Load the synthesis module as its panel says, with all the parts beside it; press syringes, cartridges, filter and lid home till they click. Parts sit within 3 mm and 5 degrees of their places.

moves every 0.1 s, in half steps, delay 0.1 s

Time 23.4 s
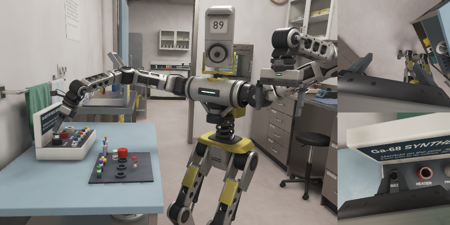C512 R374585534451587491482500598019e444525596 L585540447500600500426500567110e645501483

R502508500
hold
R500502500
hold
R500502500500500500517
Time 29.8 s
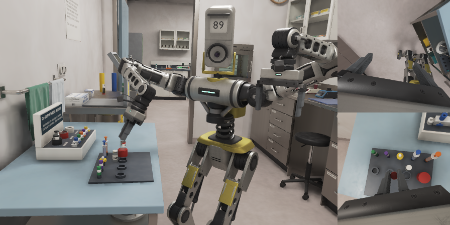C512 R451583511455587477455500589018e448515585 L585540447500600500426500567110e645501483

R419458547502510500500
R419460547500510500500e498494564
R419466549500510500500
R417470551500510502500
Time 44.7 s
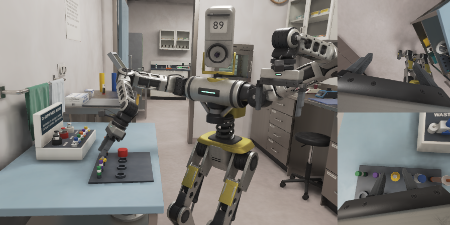C512 R432600508449584480462500592044e445528585 L585540447500600500426500567110e645501483

hold
R502514500
R504530498
R502536498
R500534500
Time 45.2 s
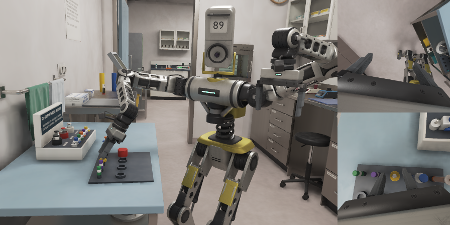C512 R433604508450584479462500592044e445530584 L585540447500600500426500567110e645501483

R500528502500498500500
R500520500
R500510500
hold
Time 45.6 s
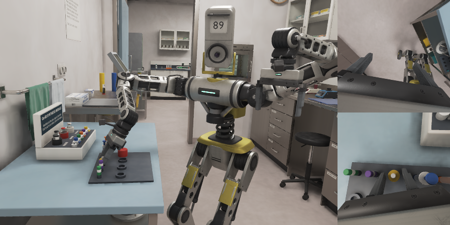C512 R433610508450584479461500592044e445533583 L585540447500600500426500567110e645501483

hold
R500500500500500500460
R500500500500500500460
R500500500500500500471
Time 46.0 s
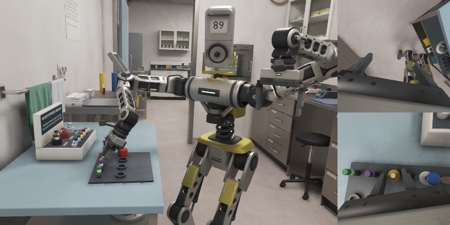C512 R433610508450584479461500592029e445533583 L585540447500600500426500567110e645501483

hold
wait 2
R500476500
R500452500e502468506
R500428500
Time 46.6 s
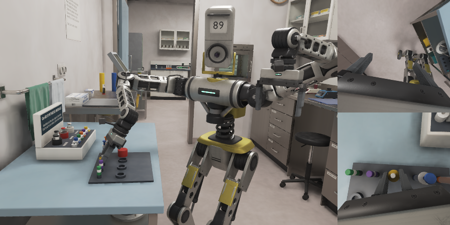C512 R433607508450584479461500592028e445532583 L585540447500600500426500567110e645501483

R500412502
R493406510500502500500
R489412521500504500500
R473444548500506500500
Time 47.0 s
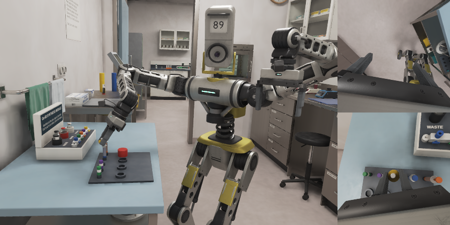C512 R432588510450584479462500593028e445523588 L585540447500600500426500567110e645501483

R459476574500508500500
R450492587500510500500e497502584
R450496589500510500500e503502584
R452498589502510500500
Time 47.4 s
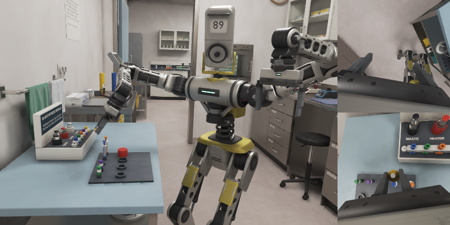C512 R423582526448584482468500595028e444521604 L585540447500600500426500567110e645501483

R452498589502512500500
R452498589500512500500
R452496589500510500500
R452496589500510500500
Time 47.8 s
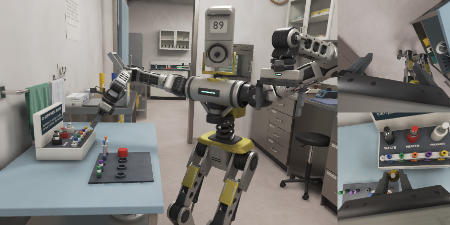C512 R412581546447584486476500597028e446525622 L585540447500600500426500567110e645501483

R452498587500510500500
R452498587502510500500
R452496587502512500500
R453496585500512502500
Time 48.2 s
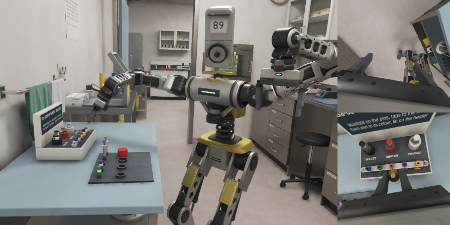C512 R402581565447584491483500599028e452532638 L585540447500600500426500567110e645501483

R457500577500508502500
R466514562500506500500
R475528545500506500500
R486534525
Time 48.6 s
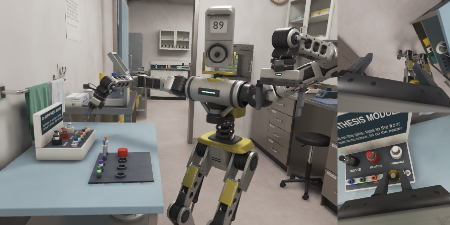C512 R393582581446584494489500599028e457538647 L585540447500600500426500567110e645501483

R496530508
R500518500
hold
hold
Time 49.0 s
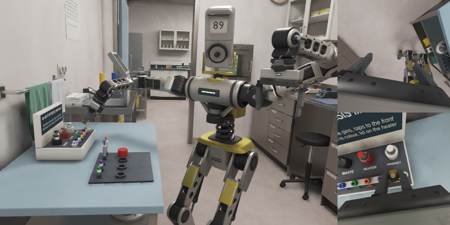C512 R392588583446584495490500600028e458539648 L585540447500600500426500567110e645501483

hold
R502508500
R502516500
R502522500
R500522500
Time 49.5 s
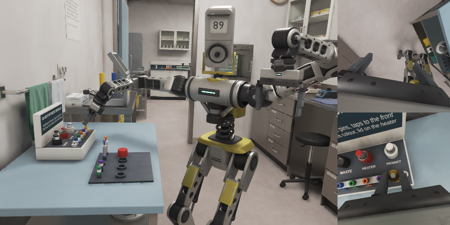C512 R392590583446584495490500600028e458539648 L585540447500600500426500567110e645501483

R502524500500500498500
R502528502500500494500
R506536502501500492500
R506544504503500490500
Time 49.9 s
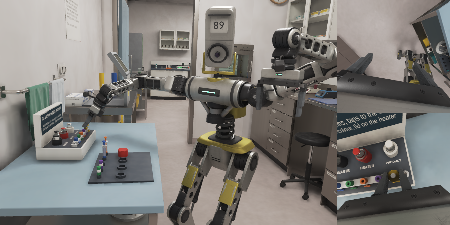C512 R392593583446584494490501600028e458539648 L585540447500600500426500567110e645501483

R506546504
hold
hold
hold
R506532504502500492500
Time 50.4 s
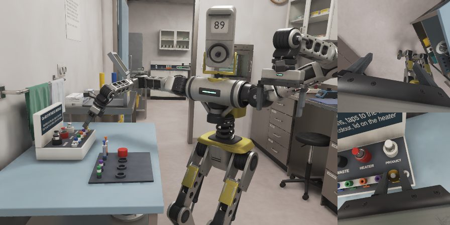C512 R392593583446584494490500600028e458539647 L585540447500600500426499567110e645501483

R504522502502500494500
R502514502500500496500
R502506500500500498514
hold
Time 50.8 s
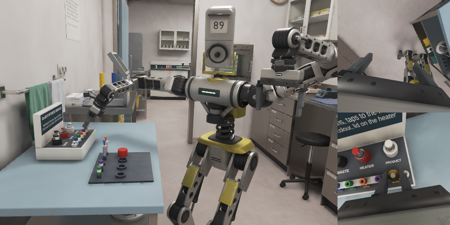C512 R392593583446584494490501600028e458539648 L585540447500600500426500567110e645501483

hold
R498498500
R500494500
R510480501
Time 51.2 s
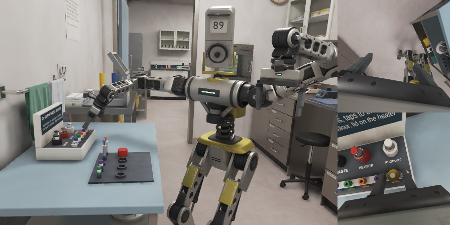C512 R392593583446584495491500600042e458539648 L585539447500600500426500567110e645501483

R522462499
R533446486500498500500
R542442469500496500500
R542468440500492500500
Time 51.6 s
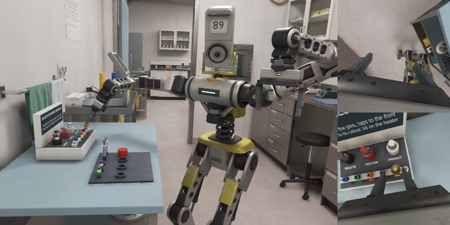C512 R398584581446584494489500599042e459539649 L585539447500600500426500567110e645501483

R535496414500490500500
R532510404502490500500e460464435
R534512404500490500500e462458428
R534510406498490500500e468466430
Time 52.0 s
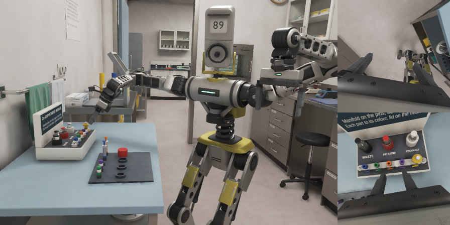C512 R406583562447584491482500598042e453534639 L585539447500600500426500567110e645501483

R534510406500490500500
R534510404500488500500
R534510404500488500490
R534510406500488500500
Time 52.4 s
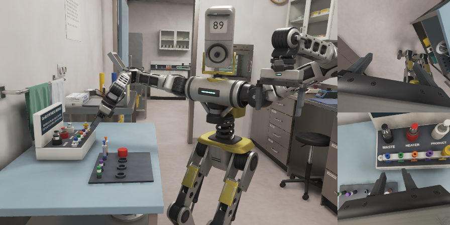C512 R414585541447584486474500597039e446528622 L585540447500600500426500567110e645501483

R534510404498490500500
R532510404498490500500e496488412
R532510406500488500500e502490410
R534510406500488500500e508496410
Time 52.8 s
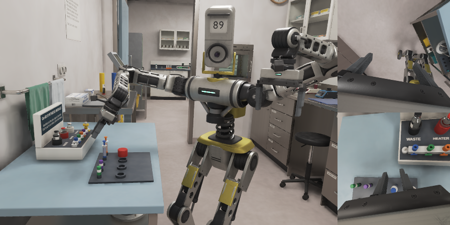C512 R421587520449584482467500594032e444525602 L585539447500600500426500567110e645501483

R534510406500490500500
R534508406500490500500
R534510406498488500500
R532510410498488500500
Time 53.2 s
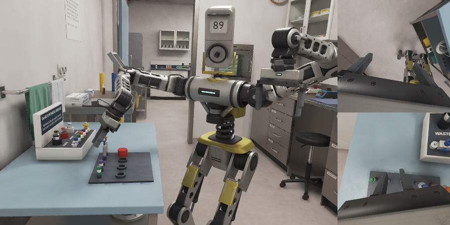C512 R429589499450584478459499591032e446525582 L585539447500600500426500567110e645501483

R529510416500490500500
R524520431500492500500
R519530449498494502500
R510532471
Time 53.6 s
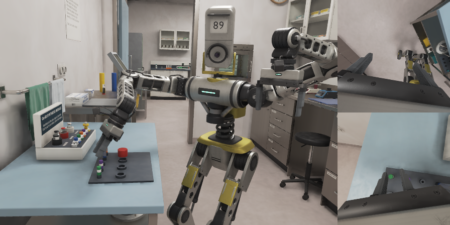C512 R435593482452584475453500588032e452529566 L585540447500600500426500567110e645501483

R503530490500498500500
R500518498
hold
hold
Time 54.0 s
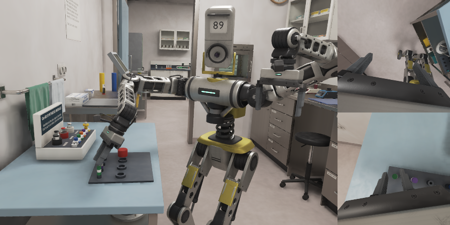C512 R436598479452584474452500588032e454533562 L585540447500600500426500567110e645501483

hold
R500516502
R502530502
R502538500
R500536500e504510492
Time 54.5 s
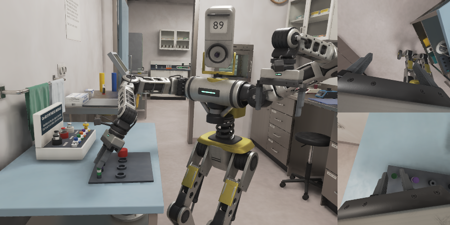C512 R436603479452584474452500588032e454535562 L585540447500600500426500567110e645501483

R500528500e504506492
R500518500e502508494
R500510500e500506500
hold
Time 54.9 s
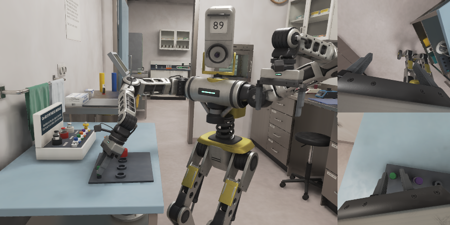C512 R436608479452584474452500588032e455537561 L585539447500600500426500567110e645501483

hold
R500500500500500500468
hold
hold
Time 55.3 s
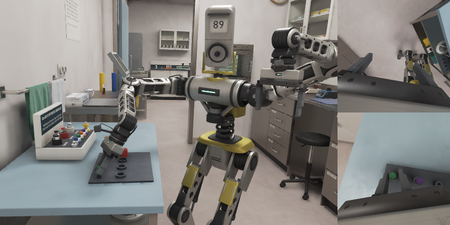C512 R436608479452584474452500588015e455537561 L585540447500600500426500567110e645500483

hold
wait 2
R500478502
R498454506500502500500
R484444527500504500500
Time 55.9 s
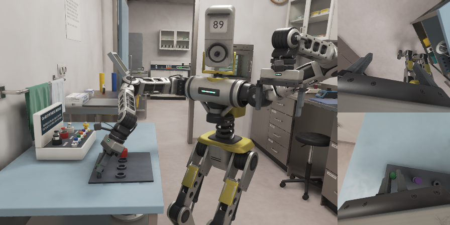C512 R436605479452584474452500588015e454536561 L585540447500600500426500567110e645500483

R469448552500508500500
R455458571500510500500
R449468581500510500500
R449474585500512500500
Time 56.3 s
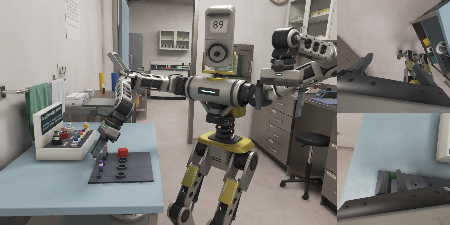C512 R428594492450584476457500590015e449530572 L585540447500600500426500567110e645500483

R449476585502512500500
R449476585502512500500e485486575
R447476585500512500500e491482576
R449476585500512500500
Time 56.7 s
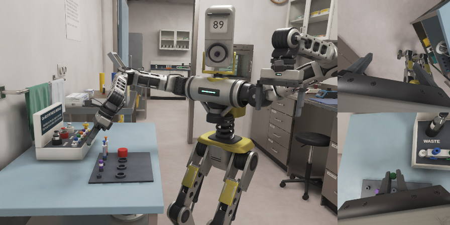C512 R417589511449584481466500594015e444526589 L585540447500600500426500567110e645501483

R449474585500512500500
R449474585500512500500
R449476583500512500500
R449476581502512500500
